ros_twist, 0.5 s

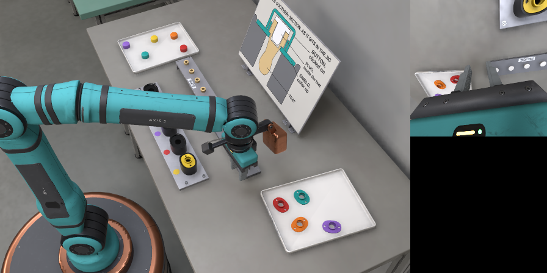R 557 -56 945, 0 0 -100, -34 94 0, 34. Camera 407 -778 2003, 6 63 -78, 99 -13 -4

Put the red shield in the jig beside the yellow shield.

twist: {linear: {x: 0.159, y: -0.110, z: -0.053}, angular: {x: 0.00, y: 0.01, z: 0.09}}
gripper: {position: 0.034}
